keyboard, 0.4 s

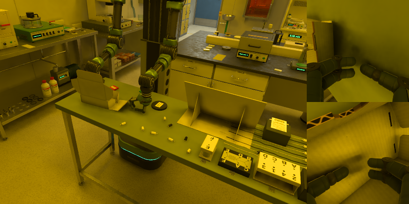R -342 747 1221, 31 90 -29, 68 -43 -60, 32, tips 0 -24 128, 12 25 130, -12 25 131. L -97 746 1127, -58 79 22, 73 62 -29, 7, tips 0 12 129, 12 -12 130, -12 -12 130. Base. Camera 1608, 2 52 85, 100 -4 0

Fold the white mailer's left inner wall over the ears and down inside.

R> z23 L> a22 r26 w11 z34 thumb 0 14 0 index 0 -14 0 middle 0 -14 0
